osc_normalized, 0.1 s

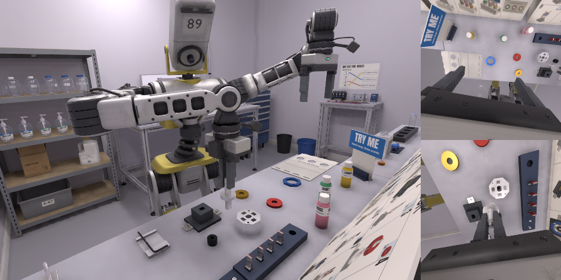R 430 -78 133, 1 0 -100, 98 18 1, 11. L 404 269 317, 0 0 -100, 4 -100 0, 110. Base. Camera 860 -354 394, -84 45 -28, 48 87 -4

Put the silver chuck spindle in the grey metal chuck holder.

[-0.096, -0.089, -0.003, 0.000, 0.000, 0.000, 1.00, 0.000, 0.000, 0.000, 0.000, 0.000, 0.000, -1.00, 0.000, 0.000, 0.000]
